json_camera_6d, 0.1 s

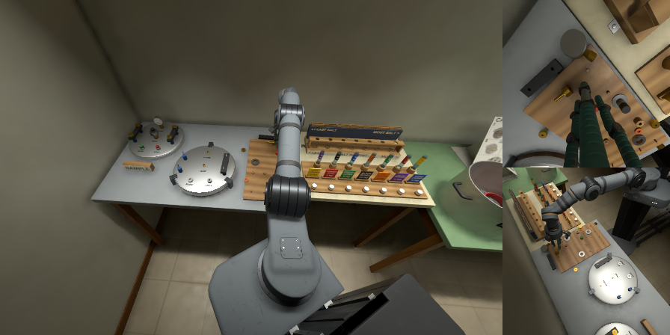R 165 -139 1101, 1 57 82, 100 5 -5, 37. Base. Head -28 51. Camera 832, 0 -63 -78
{"arm": {"position": [0.165, -0.139, 1.101], "rotation": [0.072, -0.823, 0.563, 0.997, 0.054, -0.048], "gripper": 0.037}, "base": [0.000, 0.000, 0.000], "head": [-0.490, 0.893]}

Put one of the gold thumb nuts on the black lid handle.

{"arm": {"position": [0.164, -0.137, 1.106], "rotation": [0.073, -0.824, 0.562, 0.997, 0.055, -0.049], "gripper": 0.037}, "base": [0.000, 0.000, 0.000], "head": [-0.489, 0.892]}
